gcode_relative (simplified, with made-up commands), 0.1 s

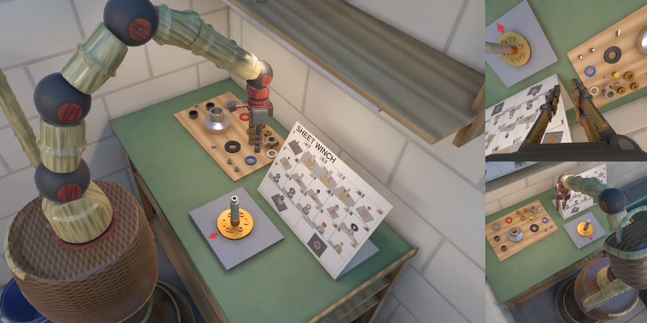R 618 41 196, 0 0 -100, 35 94 0, 26. Base. Camera 128 -778 1104, 33 61 -72, 88 -47 0

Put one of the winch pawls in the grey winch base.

G91 G1 X4.9 Y8.6 Z-7.4 A0.4 B-0.2 C-5.5 S21.0
